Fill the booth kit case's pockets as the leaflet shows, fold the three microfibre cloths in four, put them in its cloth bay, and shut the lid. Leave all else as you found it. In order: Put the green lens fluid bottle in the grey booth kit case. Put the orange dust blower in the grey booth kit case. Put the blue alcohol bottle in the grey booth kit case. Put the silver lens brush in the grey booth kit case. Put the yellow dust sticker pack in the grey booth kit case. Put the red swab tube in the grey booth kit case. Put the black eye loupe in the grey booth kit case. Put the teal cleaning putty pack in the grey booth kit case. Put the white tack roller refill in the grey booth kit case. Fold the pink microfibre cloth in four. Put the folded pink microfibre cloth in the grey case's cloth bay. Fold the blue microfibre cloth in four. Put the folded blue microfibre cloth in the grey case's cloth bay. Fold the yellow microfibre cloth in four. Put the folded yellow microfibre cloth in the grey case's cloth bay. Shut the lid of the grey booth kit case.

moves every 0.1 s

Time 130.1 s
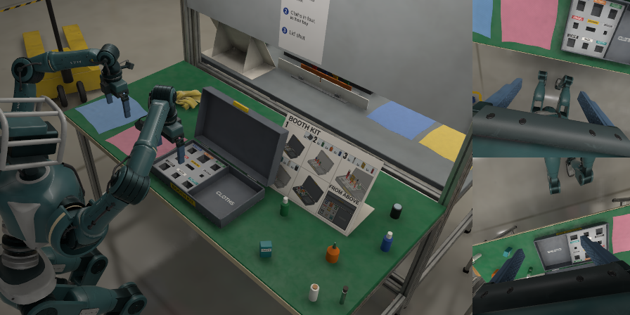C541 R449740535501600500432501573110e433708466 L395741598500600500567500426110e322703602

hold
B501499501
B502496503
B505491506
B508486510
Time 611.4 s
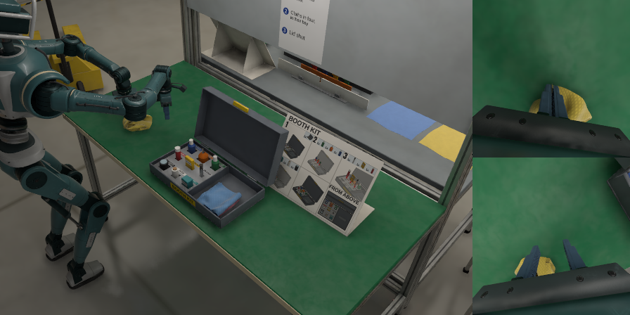C541 R424802676500600500525500403046e408742603 L373821703500600500596500529002e310750740

L496493505500504500500
L494492507500506500500
L493492508500507500500
R498501501 L492493510500509500500
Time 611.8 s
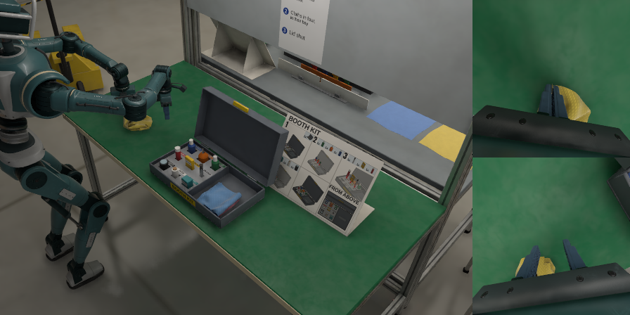C541 R424802676500600500525500403046e408742603 L371818706500600500598500520002e307748743

R494502503 L492495511500510500500
R489504506 L491497512500511501500
R484506509e500501506 L491498512500512501500
R480508511e500501508 L490498512500512500500
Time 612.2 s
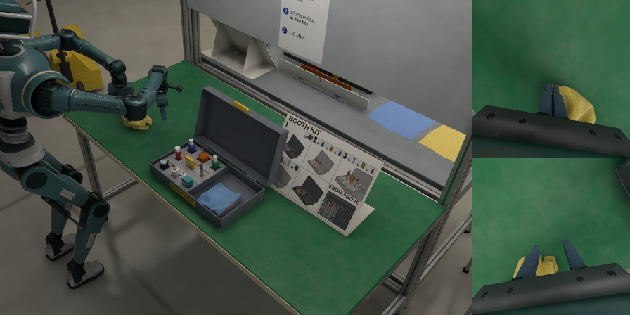C541 R419804679500600500525500403046e408742605 L367817711500600500600500504002e304746747

R478508513e500501511 L490498512500512500500
R477509513e499505511 L490499512500512500500
R477509513e499505512 L491499512500512501500
R479508512 L492498511500510501500
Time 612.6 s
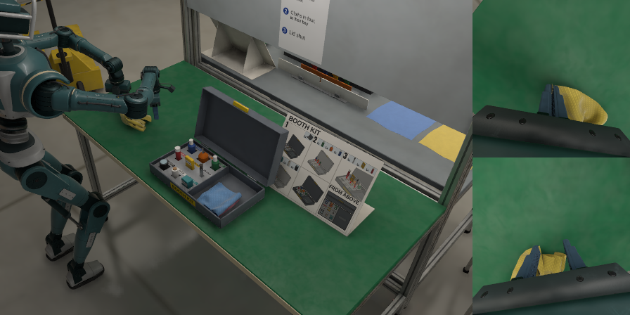C541 R410808684500600500525500403046e408744609 L363816716500600500599500487002e299745751

R482506511 L493498510500509500500
R487505507 L495499507500507500500
R492503504 L496500504500504500500
R497502502
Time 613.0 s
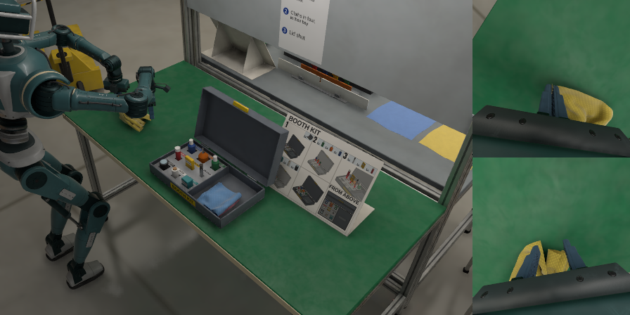C541 R405810687500600500525500403046e408745613 L361816719500600500598500478002e296744753

hold
R500500500
hold
R500500500500499500500
R499501503500493500500
R497503506500486500500
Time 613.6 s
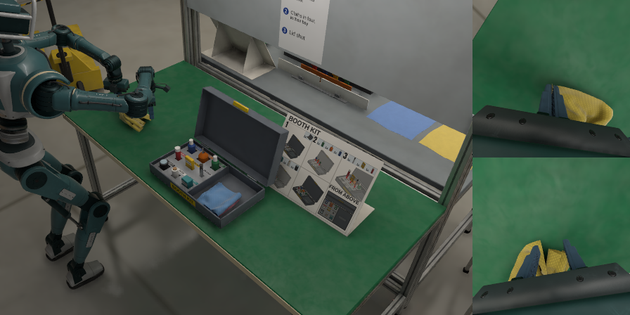C541 R405810688500600500528500404046e408745613 L361816719500600500598500479002e296744754

R496504507500483500500
R496504507501482500500
R497504507501482501500
R497504507501482501500
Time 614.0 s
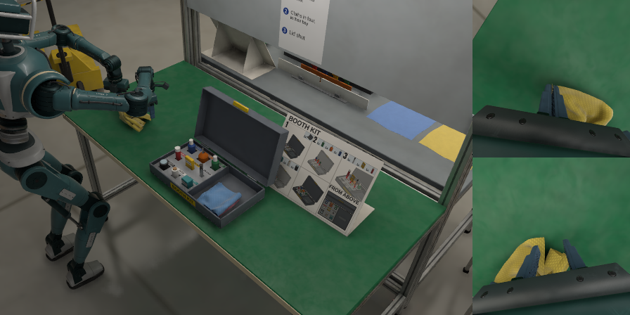C541 R403811691499600501552501414046e407746616 L361816718500600500598500479002e296744754

R496504507501483500500
R496504507501483500500
R497504507500483500500
R497504507500482500503
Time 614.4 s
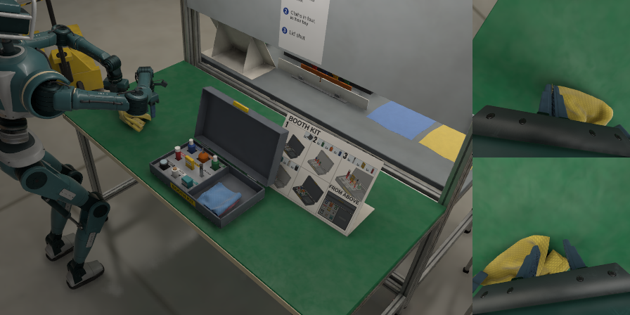C541 R402813694499600501572502430046e406747619 L361816718500600500598500479002e296744754

R496504507501482500500
R496505507501484500500
R498508505500490500500
R499512502
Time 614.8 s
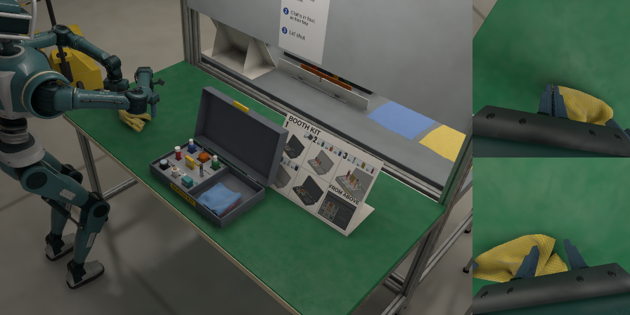C541 R400816696498600501585502447049e406748622 L361816718500600500598500479002e296744754

R500514500
R500514499
R500510500
R500506500
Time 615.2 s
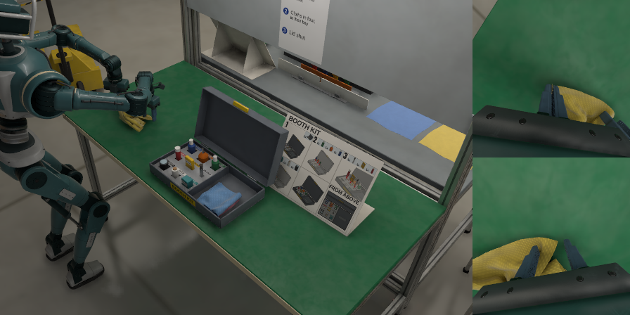C541 R400821696498600501585502448049e405750623 L361816719500600500598500479002e296744754

R500504500
R500504500
R500504500
R500504500
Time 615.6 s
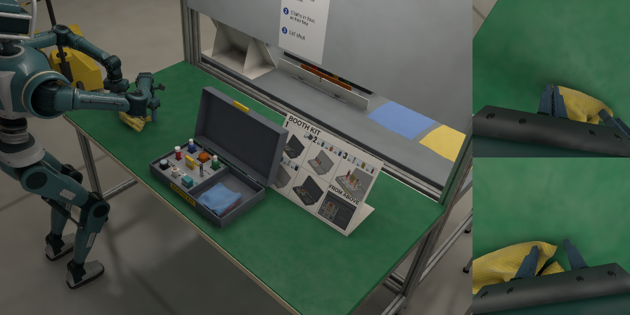C541 R400822696498600501585502448049e405751623 L361816719500600500598500479002e296744754

hold
hold
hold
R499501501500500500495
R498501501
